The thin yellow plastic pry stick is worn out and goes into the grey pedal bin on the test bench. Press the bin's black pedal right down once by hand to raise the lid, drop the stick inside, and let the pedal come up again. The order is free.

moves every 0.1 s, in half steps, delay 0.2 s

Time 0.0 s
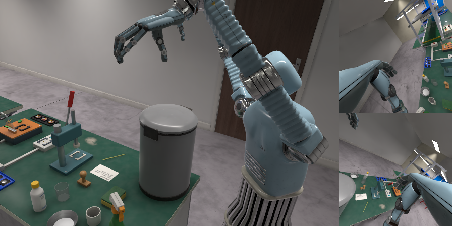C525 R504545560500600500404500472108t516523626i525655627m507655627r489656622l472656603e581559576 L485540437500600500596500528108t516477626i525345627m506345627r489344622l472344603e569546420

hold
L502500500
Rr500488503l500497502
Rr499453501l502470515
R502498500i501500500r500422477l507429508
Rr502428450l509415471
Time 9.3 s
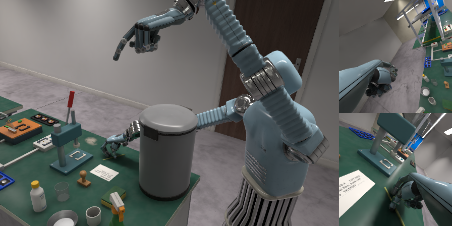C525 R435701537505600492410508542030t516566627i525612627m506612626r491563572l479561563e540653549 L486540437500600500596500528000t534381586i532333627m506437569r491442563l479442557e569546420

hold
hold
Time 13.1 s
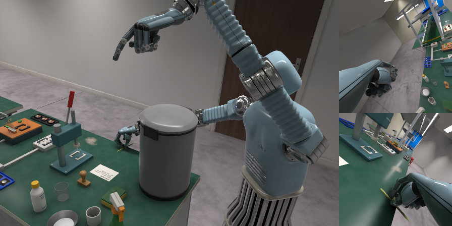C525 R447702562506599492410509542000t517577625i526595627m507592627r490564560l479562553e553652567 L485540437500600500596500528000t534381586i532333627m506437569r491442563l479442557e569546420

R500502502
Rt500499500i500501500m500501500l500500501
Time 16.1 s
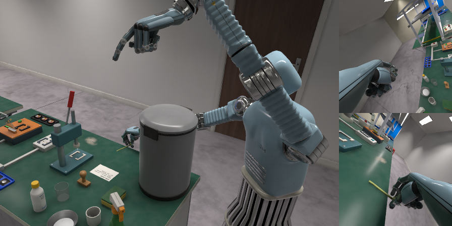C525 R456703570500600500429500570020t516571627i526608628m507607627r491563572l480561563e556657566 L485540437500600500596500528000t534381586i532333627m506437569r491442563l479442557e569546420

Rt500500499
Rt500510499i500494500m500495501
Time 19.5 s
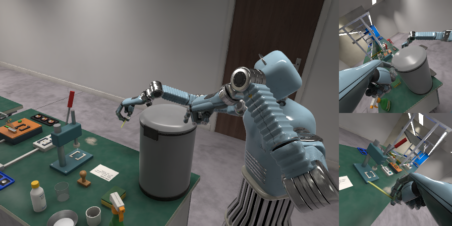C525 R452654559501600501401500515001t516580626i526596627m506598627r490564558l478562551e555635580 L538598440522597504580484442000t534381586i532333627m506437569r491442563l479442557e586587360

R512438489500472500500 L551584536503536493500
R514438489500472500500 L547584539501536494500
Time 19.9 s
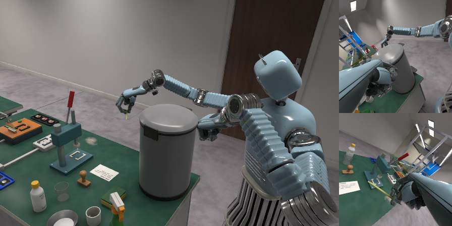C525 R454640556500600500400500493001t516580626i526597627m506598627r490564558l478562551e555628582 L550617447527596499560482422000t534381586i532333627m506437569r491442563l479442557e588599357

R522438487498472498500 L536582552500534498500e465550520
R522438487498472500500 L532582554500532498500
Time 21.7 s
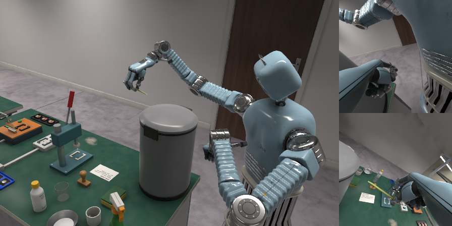C525 R466606549500600500419500441001t516580626i526597627m506598627r490564558l478562551e548609580 L567663479523595481506479402000t534381586i532333627m506437569r491442563l479442557e565632380

hold
R500498498t500507498m500494498r500501499
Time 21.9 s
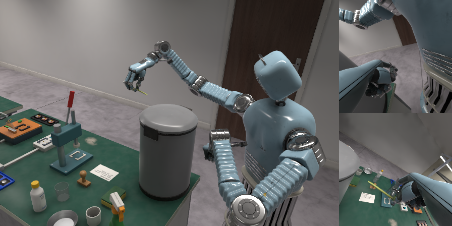C525 R466606549500600500419500441001t516580626i526597627m506598627r490564558l478562551e549610580 L567663479523595481506479402000t534381586i532333627m506437569r491442563l479442557e565632380

L500502502
L501514516
L504528536498500502500
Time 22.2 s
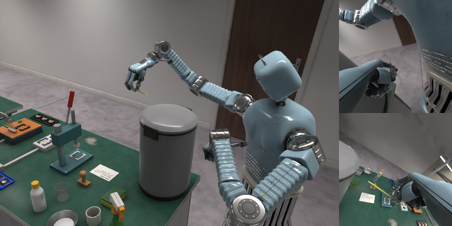C525 R466606549500600500419500441001t516580626i526596627m506598627r490564558l478562551e549610580 L567663479523595481506479402000t534381586i532333627m506437569r491442563l479442557e565632380

L502540557497496505500
L497546574497490505500
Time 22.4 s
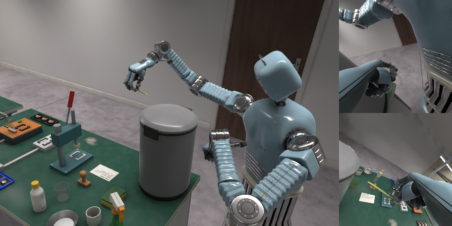C525 R466606549500600500419500441001t515580626i526596627m507598627r490564558l478562551e548609580 L567665481523595481506479402000t534381586i532333627m506437569r491442563l479442557e564633381

L490542580497480507500
L484532579496470509500
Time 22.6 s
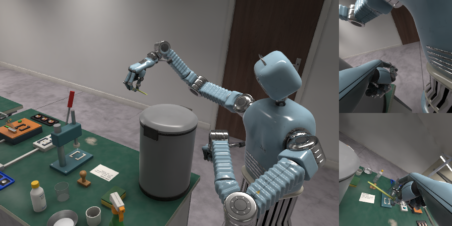C525 R466606549500600500419500441001t515580626i526596627m507598627r490564558l478562551e548609580 L567669487522595480507478403000t534381586i532333627m506437569r491442563l479442557e561636387

L481520572496466511500
L479514566498466511500
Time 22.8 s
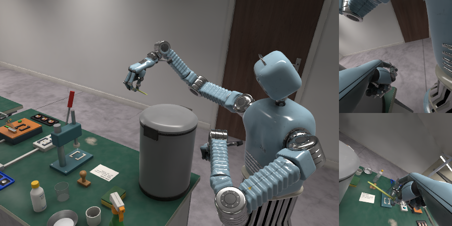C525 R466606549500600500419500441001t515580626i526596627m507598627r490564558l478562551e548609580 L566675496522595479514476404000t534381586i532333627m506437569r491442563l479442557e558639396

L478512562498466509500
L478510562498464509500
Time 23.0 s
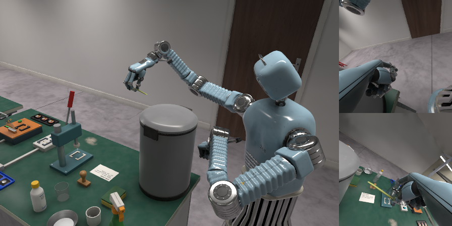C525 R466606549500600500419500441001t515580626i526596627m507598627r490564558l478562551e548609580 L563677504521596480527475407000t534381586i532333627m506437569r491442563l479442557e555641405

L480510559498464509500
L481510555498466509500
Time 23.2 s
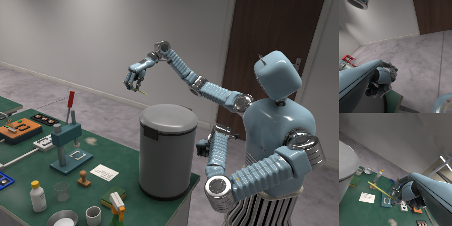C525 R466606549500600500419500441001t515580626i526596627m507598627r490564558l478562551e548609580 L561679511521596481540474412000t534381586i532333627m506437569r491442563l479442557e554643413

L483510543498466509500
L486508530498464509500e500494555
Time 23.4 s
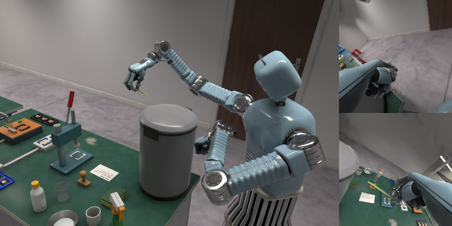C525 R466606549500600500419500441001t515580626i526596627m507598627r490564558l478562551e548609580 L559680518521596483552474419000t534381586i532333627m506437569r491442563l479442557e553644422

Rt502508497 L490508512498464509500e492480541
L491506498498466511500e490474529
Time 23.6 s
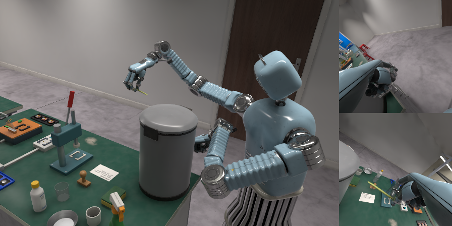C525 R466606549500600500419500441001t515580626i526596627m507598627r490564558l478562551e548609580 L557681523520597484563475426000t534381586i532333627m506437569r491442563l479442557e553645430

L495504485500466508500e490474521
L497502476500466508500e492474518
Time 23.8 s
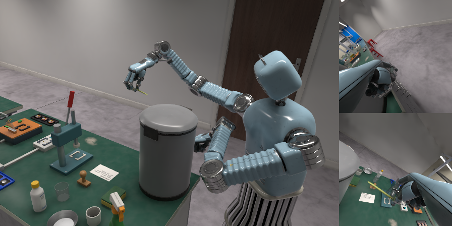C525 R466606549500600500419500441001t515580626i526596627m507598627r490564558l478562551e549609580 L555682525520597486573476436000t534381586i532333627m506437569r491442563l479442557e553643435

L498504474498466509500e492476520
L498504474497466507500e493476524
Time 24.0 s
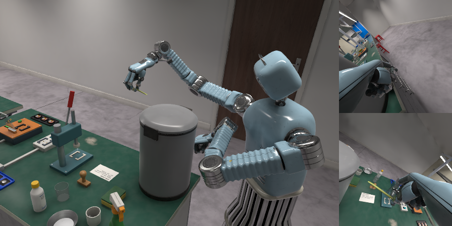C525 R466606549500600500419500441001t516580626i526596627m507598627r490564558l478562551e549609580 L555683523518598489582479447000t534381586i532333627m506437569r491442563l479442557e552640437

L499504476497468507500e495476526
L499504476497470507500e497478525
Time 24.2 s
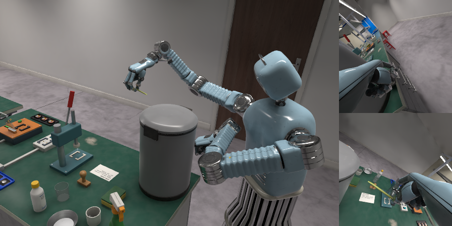C525 R466606549500600500419500441001t516580626i526596627m507598627r490564558l478562551e548609580 L554683521516598491589481458000t534381586i532333627m506437569r491442563l479442557e551637439

L500504480497474505500e499484523
L499502486497482505500e500490518
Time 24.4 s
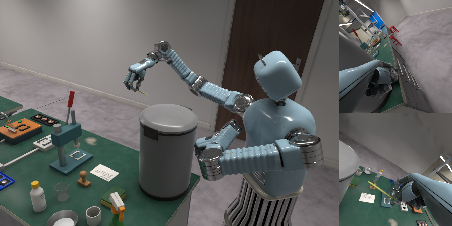C525 R466606549500600500419500441001t516580626i526596627m507598627r490564558l478562551e548610580 L554684518515599492594483470000t534381586i532333627m506437569r491442563l479442557e550635442

L500500492498490502500e500494510
R502498500
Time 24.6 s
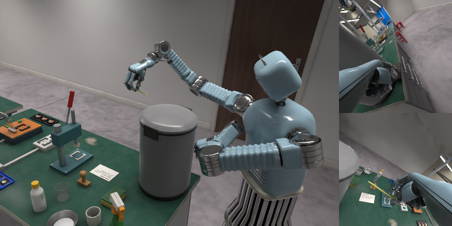C525 R466606549500600500419500441001t516580626i526596627m507598627r490564558l478562551e548610580 L554685515513599493597486482000t534381586i532333627m506437569r491442563l479442557e550633445

hold
L500500500
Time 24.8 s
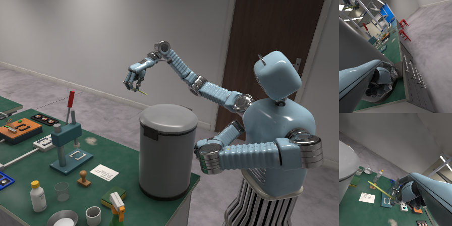C525 R466606549500600500419500441001t516580626i526596627m507598627r490564558l478562551e548610580 L554685515513599493598486485000t534381586i532333627m506437569r491442563l479442557e550632445

L500502500
L500510500e500496502
L500520500e498494502
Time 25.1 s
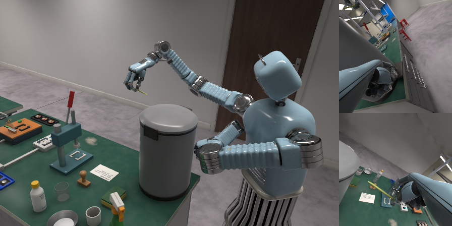C525 R466606549500600500419500441001t516580626i526596627m507598627r490564558l478562551e548610580 L554685515513599493598486485000t534381586i532333627m506437569r491442563l479442557e550632445

L502524500e500500502
L502524500
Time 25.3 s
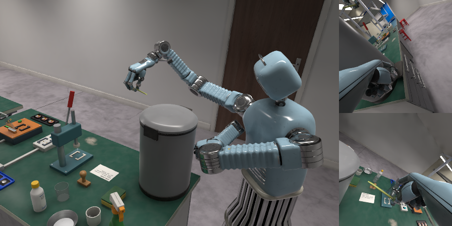C525 R466606549500600500419500441001t516580626i526596627m507598627r490564558l478562551e549609580 L554686515513599493598486485000t534381586i532333627m506437569r491442563l479442557e550632445

L502524498
L500532498
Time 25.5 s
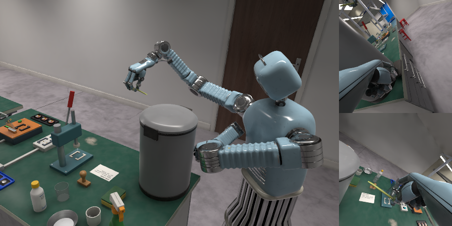C525 R466606549500600500419500441001t516580626i526596627m507598627r490564558l478562551e549609580 L554689515512599493598487485000t534381586i532332627m506437569r491442563l479442557e550632446

L498540498i500502501
L498542498i501503502
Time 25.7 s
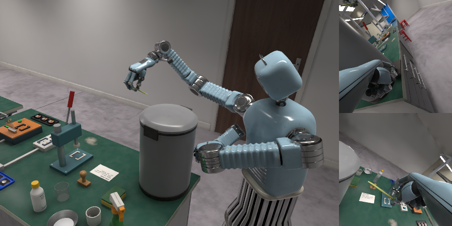C525 R466606549500600500419500441001t516580626i526596627m507598627r490564558l478562551e549609580 L554689515511599494598489485000t534381586i532331626m506437569r491442563l479442557e550633446

L496544499
L495542497i501504503e508526490
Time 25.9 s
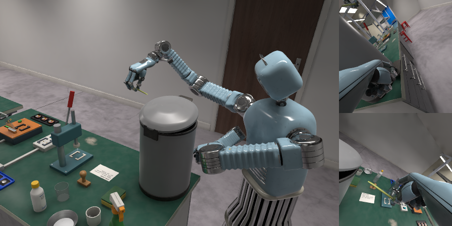C525 R466606549500600500419500441001t516580626i526596627m507598627r490564558l478562551e549610580 L554692515509600495598491484000t534381586i531331626m506437569r491442563l479442557e551634446

L497534497i502504503
Li502505503
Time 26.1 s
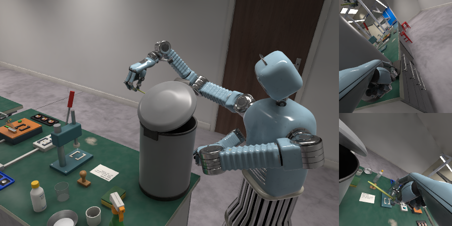C525 R466606549500600500419500441001t516580626i526596627m507598627r490564558l478562551e549610580 L554694515508600495598492484000t534381586i531331626m506437569r491442563l479442557e551635446

hold
Li502505503
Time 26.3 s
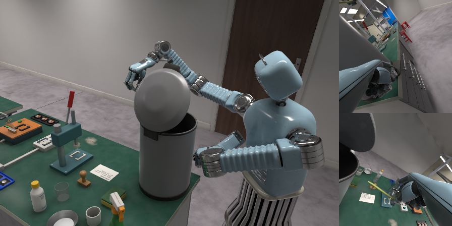C525 R466606549500600500419500441001t516580626i526596627m507598627r490564558l478562551e548610580 L554697515508600495598491485000t534381586i531331626m506437569r491442563l479442557e552637446

hold
Li502506503
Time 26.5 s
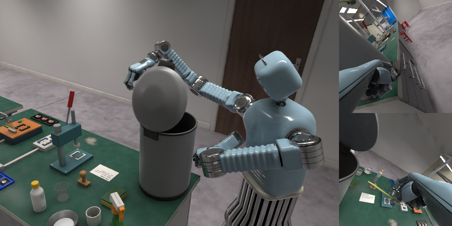C525 R466606549500600500419500441001t516580626i526596627m507598627r490564558l478562551e548610580 L554697515508600495598491485000t534381586i531332626m506437569r491442563l479442557e552637446

R505502493
R518500478 Li502506504
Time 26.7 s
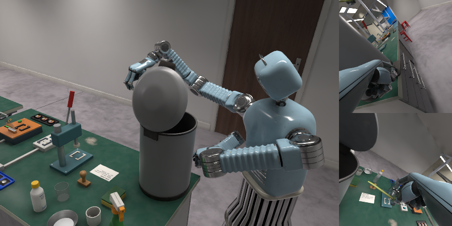C525 R466606549500600500419500441001t516580626i526596627m507598627r490564558l478562551e548610580 L554697515508600495598491485000t534381586i532332626m506437569r491442563l479442557e552637446

R534500458 L500514498
R548500439 Li502506504
